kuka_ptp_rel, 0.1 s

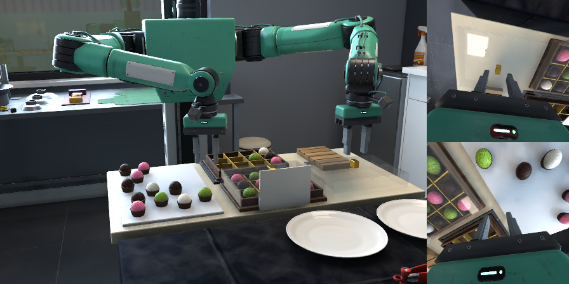R joints 93 20 -103 90 -87 78 -94, 605 -37 837, 0 1 -100, -29 -96 -1, 39. L joints 100 46 -112 80 100 -77 34, 681 358 854, 0 0 -100, 5 -100 1, 40. Torso joints 543. Base. Camera 1707 -236 1205, -94 19 -28, 20 98 -2

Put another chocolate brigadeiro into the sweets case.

R: PTP_REL {A1 -0.19, A2 1.50, A3 0.02, A4 -1.20, A5 0.05, A6 0.07, A7 -2.68}
